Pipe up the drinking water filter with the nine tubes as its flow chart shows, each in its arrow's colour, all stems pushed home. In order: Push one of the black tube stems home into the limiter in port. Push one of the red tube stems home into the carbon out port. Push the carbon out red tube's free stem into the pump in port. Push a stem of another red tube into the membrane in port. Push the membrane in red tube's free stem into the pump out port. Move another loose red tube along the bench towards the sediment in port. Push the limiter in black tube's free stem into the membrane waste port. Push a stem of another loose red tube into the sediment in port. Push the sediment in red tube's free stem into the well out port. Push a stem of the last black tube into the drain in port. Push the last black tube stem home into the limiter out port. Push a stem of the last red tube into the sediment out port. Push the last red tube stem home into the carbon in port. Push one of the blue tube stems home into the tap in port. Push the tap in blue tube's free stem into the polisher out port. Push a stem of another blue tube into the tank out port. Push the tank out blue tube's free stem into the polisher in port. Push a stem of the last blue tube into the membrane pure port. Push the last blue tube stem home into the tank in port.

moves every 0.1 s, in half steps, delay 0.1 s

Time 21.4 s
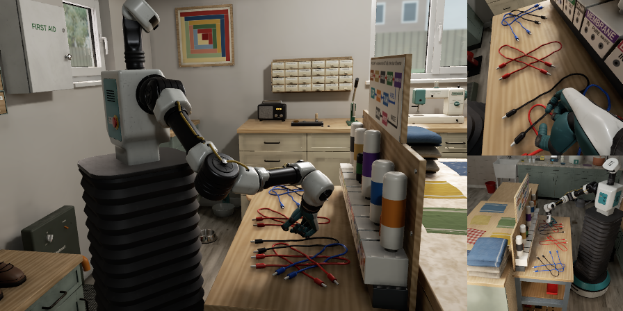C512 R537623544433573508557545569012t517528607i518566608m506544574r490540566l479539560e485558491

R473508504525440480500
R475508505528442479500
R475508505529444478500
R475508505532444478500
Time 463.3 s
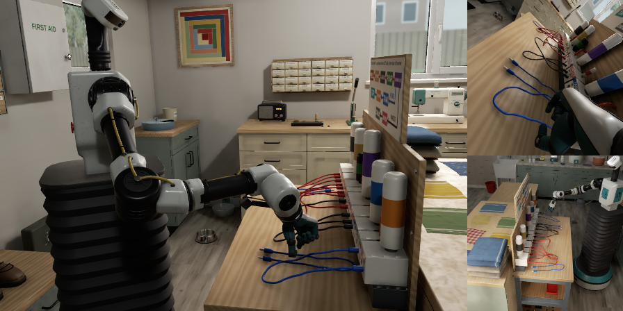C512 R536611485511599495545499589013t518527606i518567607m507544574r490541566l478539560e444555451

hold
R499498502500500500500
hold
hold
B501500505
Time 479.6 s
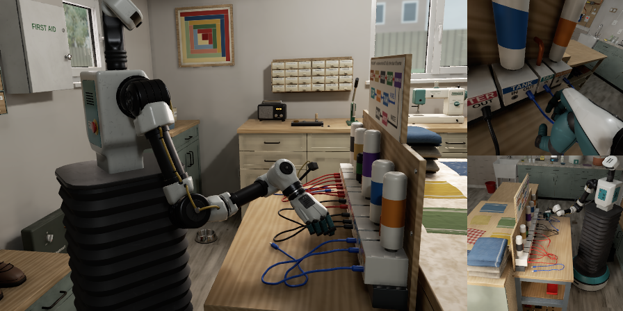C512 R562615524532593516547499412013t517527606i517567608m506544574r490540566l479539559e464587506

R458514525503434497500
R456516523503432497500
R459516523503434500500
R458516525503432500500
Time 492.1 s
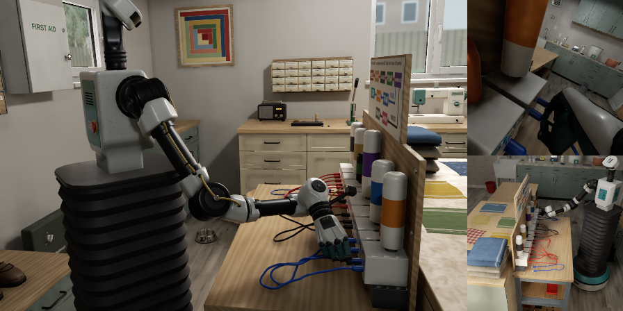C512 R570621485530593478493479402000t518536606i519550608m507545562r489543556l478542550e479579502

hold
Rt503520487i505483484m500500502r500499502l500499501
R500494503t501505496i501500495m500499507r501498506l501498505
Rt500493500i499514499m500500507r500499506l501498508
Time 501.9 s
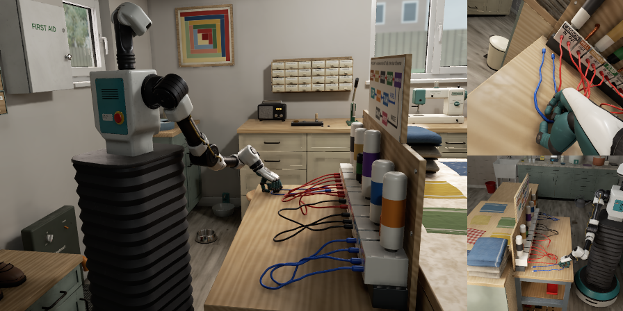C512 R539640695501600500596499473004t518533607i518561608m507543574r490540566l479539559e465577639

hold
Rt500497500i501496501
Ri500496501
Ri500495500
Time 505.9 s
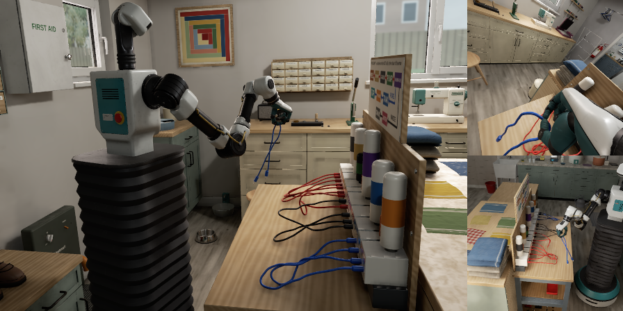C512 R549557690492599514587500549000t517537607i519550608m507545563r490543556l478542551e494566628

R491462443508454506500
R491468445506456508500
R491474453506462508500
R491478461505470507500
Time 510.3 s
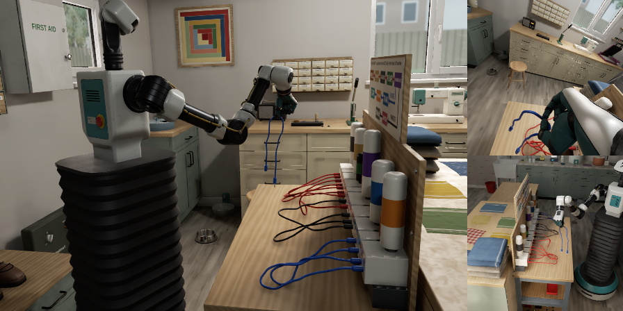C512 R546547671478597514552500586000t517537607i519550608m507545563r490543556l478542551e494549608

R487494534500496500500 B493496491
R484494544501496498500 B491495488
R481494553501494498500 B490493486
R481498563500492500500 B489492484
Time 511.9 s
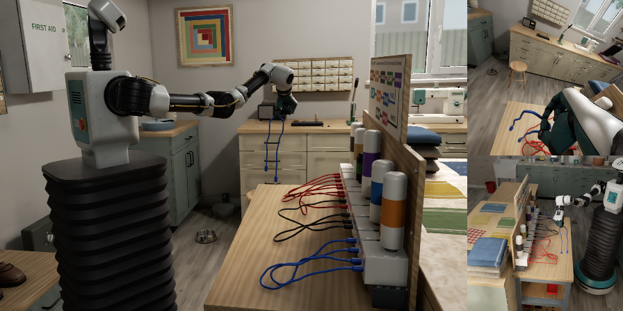C512 R546547671478597514552500586000t517537607i519550608m507545563r490543556l478542551e483521599

R494496516
hold
hold
hold
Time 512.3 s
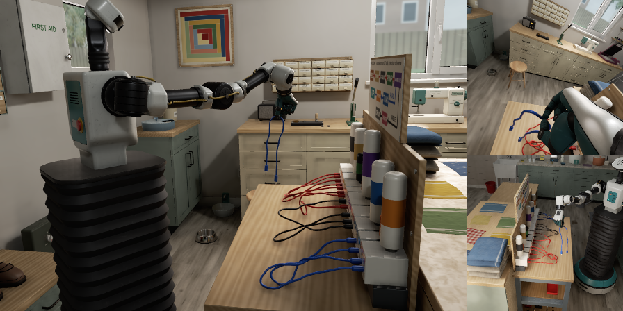C512 R546546671478596514552500586000t517537607i519550608m507545563r490543556l478542551e482514598

hold
hold
hold
hold
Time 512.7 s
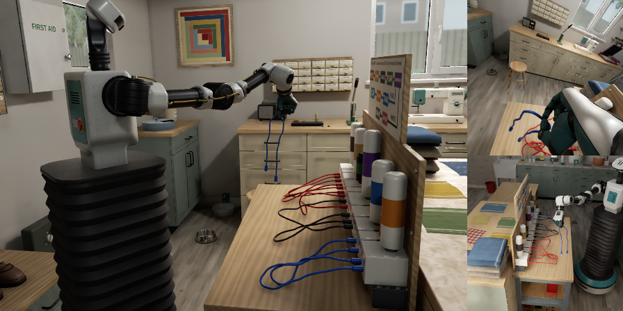C512 R547546671478597514552500586000t517537607i519550608m507545563r490543556l478542551e482515598

hold
hold
R497500492498498499500
R497506479498496496500
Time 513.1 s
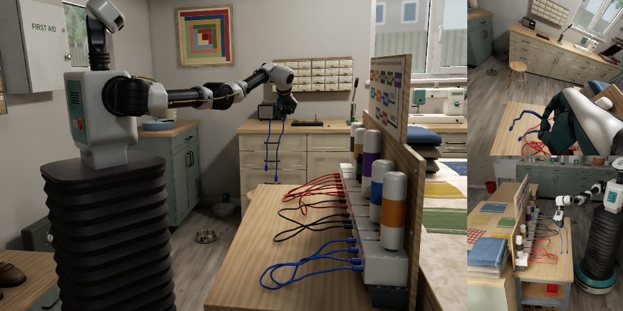C512 R546547671478597514552500586000t517537607i519550608m507545563r490543556l478542551e482515598

R498516459497494492500
R497526442493490489500
R495536425490486484500
R496544412489484482500
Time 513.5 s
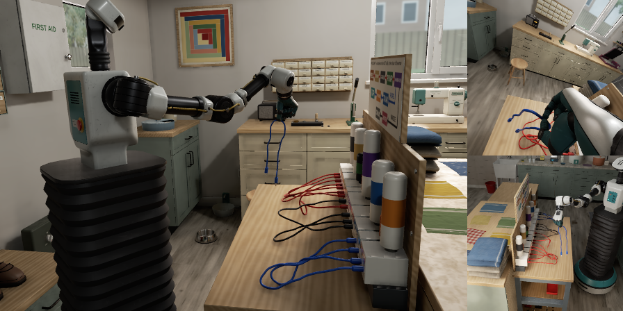C512 R547550663483598510548500588000t517537607i519550608m507545563r490543556l478542551e482526596

R494550405490484481500
R493550407492484485500
R487556407493486486500
R482558411493488489500
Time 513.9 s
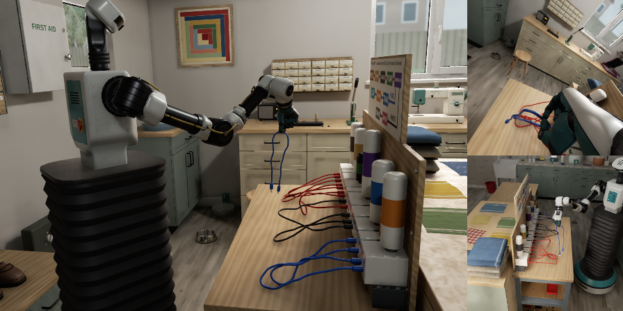C512 R547561645494600503538500592000t517537607i519550608m507545563r490543556l478542551e480545588

R476558414497492492500
R473556414497494495500
R469556413498496496500
R465556412498496499500
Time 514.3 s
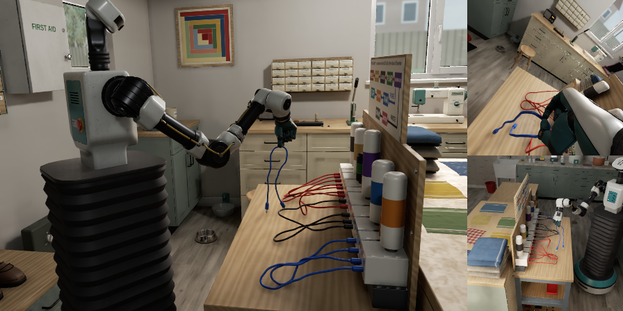C512 R543572628499600500534500594000t517537607i519550608m507545563r490543556l478542551e477562575

R463556414
R462556412499498502500
R461556417500498500500
R461558419
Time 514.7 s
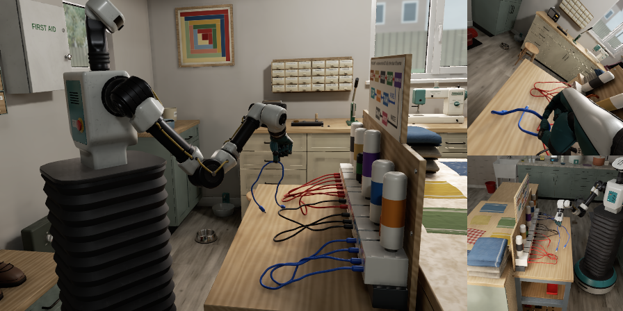C512 R537584612500600500532500595000t518537607i519550608m507545563r490543556l478542551e472574557

R461562422
R461564422
R461566422
R461568422
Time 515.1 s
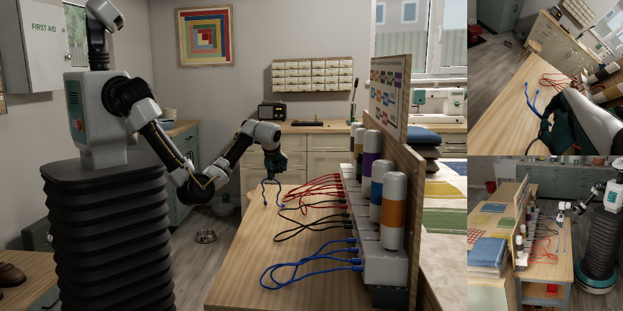C512 R530596597500600500532500595000t518537607i519550608m507545563r490543556l478542551e466581535

R462574428
R465578433
R467584440
R470586446
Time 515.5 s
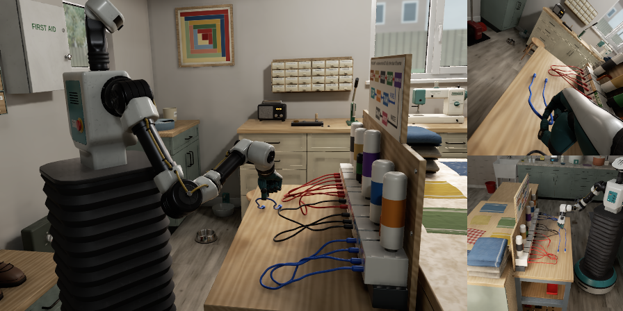C512 R523611583500600500532500595000t518537607i519550608m507545563r490543556l478542551e458580513

R473590451
R477588456
R482580466
R485570474
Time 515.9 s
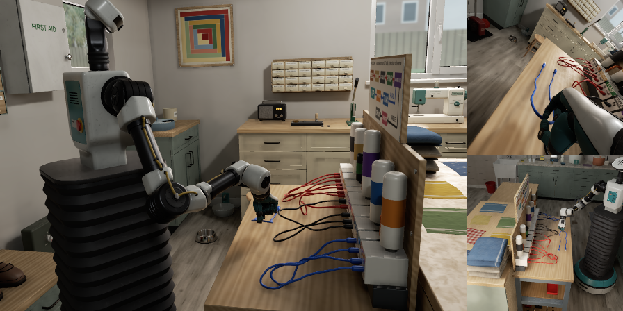C512 R519628573500600500532500595000t517537607i519550608m507545563r490543556l478542551e450579502

R489556482
R490542487
R492524494
hold
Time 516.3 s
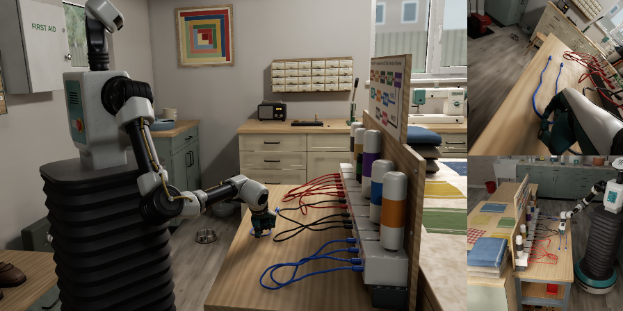C512 R517639570500600500532500595000t517537607i519550608m507545563r490543556l478542551e446580502

hold
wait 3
R500498503
R502498504
hold
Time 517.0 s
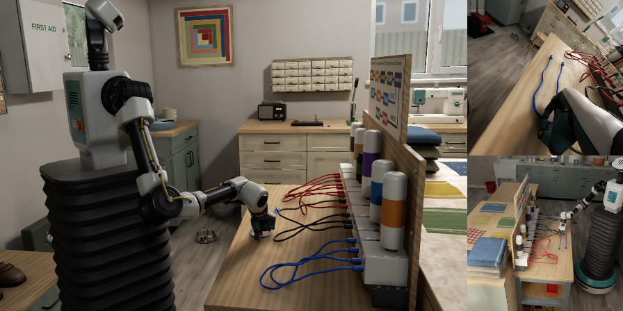C512 R517639570500600500532500595000t517537607i519550608m507545563r490543556l478542551e445580502

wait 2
Ri507475476
Rt503518488i504485486m500500502r500499502l500499501
Rt500499499i499508498m500499507r500499504l501499503
Rt498482501i497526500r501497507l501498507
Rt497478502i496529500m499499508r500498507l501499504
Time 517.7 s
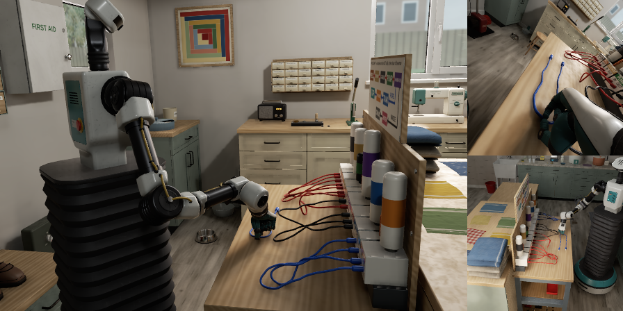C512 R517639570500600500532500595000t518537606i519552607m507544565r490542558l478541552e445581502

Rr500499505
Rt499492499i499506500m500500504l500500502
Rt500498500r500500502
Rt501500500
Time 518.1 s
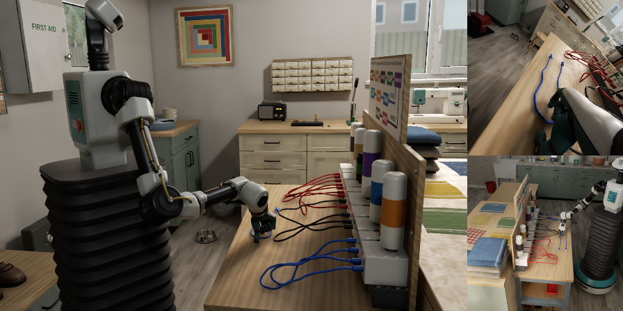C512 R517639570500600500532500595031t515515608i516580607m506543573r490540565l479540557e445581502

Rl500500501
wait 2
R500496503l501499501
R500496506
R501498508
R501498508
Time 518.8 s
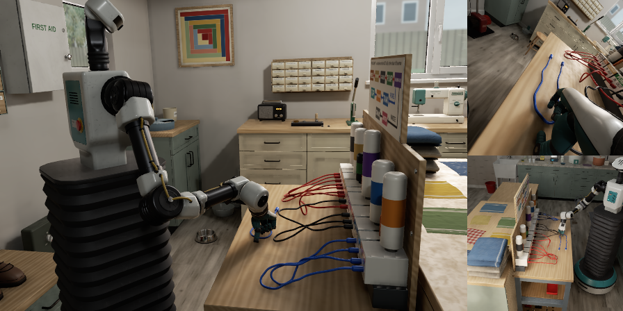C512 R517639570500600500532500595031t516515608i516579608m507543574r490540566l479539560e445581503

R501498508
R502496510
R501498511
R501498511
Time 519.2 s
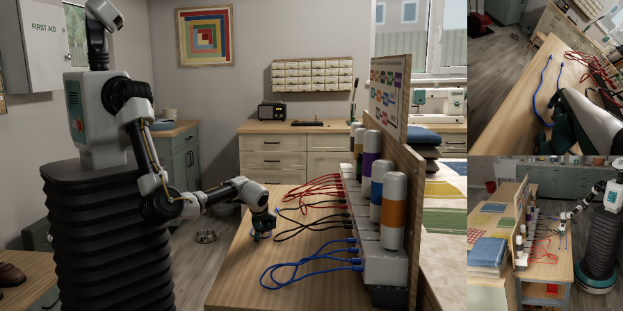C512 R517639571500600500532500595031t516515608i516579608m507543574r490540566l479539560e445582504

R501496508
R500484506
R499470504
R499456502
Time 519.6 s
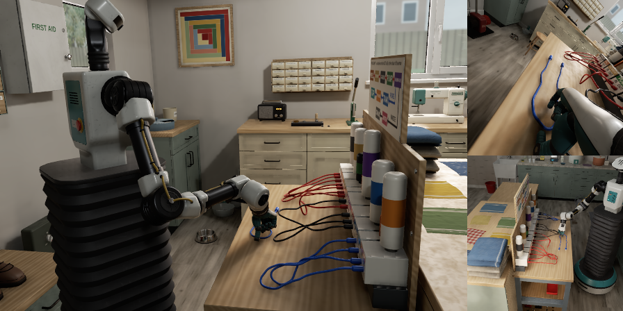C512 R518639573500600500532500595031t516515608i516579608m507543574r490540566l479539560e446582506

R499450502
R499450502
R500454503
R499470502
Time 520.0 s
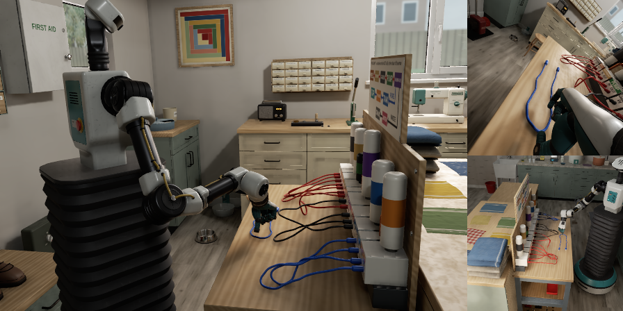C512 R518630573500600500532500595031t516515608i516579608m507543574r490540566l479539560e448580502

hold
hold
hold
R497496497500510503500t501511499i501488500
R494494492500522506500
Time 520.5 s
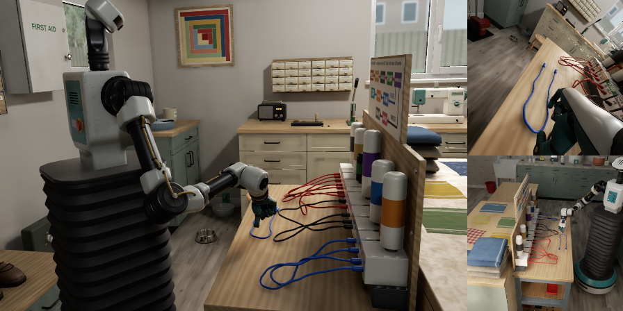C512 R518627573500600500532500595031t516515608i516579608m507543574r490540566l479539560e449578500

R489492482503536508500i501490500
R485490474507548511500i500499499
R483490470511558512500t500502498i501494497m500500499r500501498l500501499
R481490470511560512500t500497500i500498500m499500500r500501500l500501500
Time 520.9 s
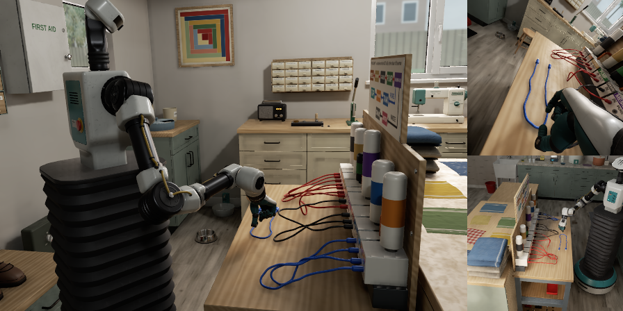C512 R516626570495600503551500586014t517526607i517567608m507543574r490540566l479539560e446576495

R482490472512556510500t501501500i500499501
R484490476511550509500t501509497i501492497m500500499r500500499l500500499
R487492481509542508500t500503500i500501500m500500501r500499500l500499500
R490494487506534505500m500500501
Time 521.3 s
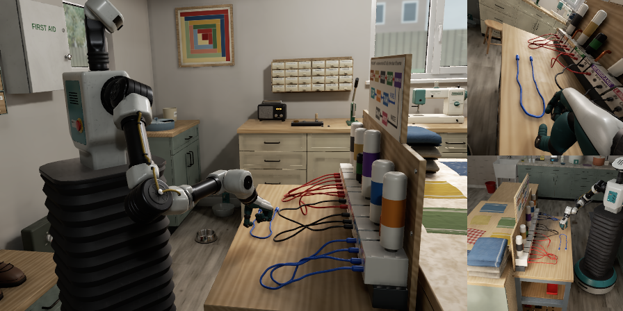C512 R513624564491599513578499562009t517529606i518563607m506543574r490541566l479540559e440571487

R494496492503520503500r500500501l500500501
R498498499502508501500
hold
hold
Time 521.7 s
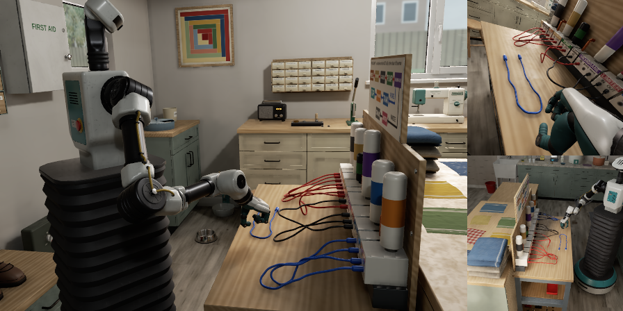C512 R511624562491598518587499549011t517529606i518566607m506543575r490540566l478539560e438570484

hold
hold
hold
B504503499
B511507498
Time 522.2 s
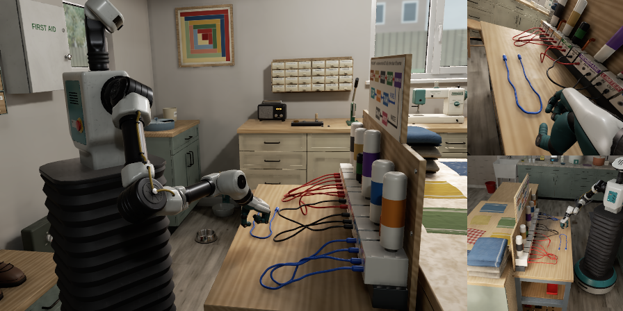C512 R511624562491598518587499549011t517529607i518566607m506543575r490540566l478539560e438570484

B519512496
B527517495
B534522494
B541526493
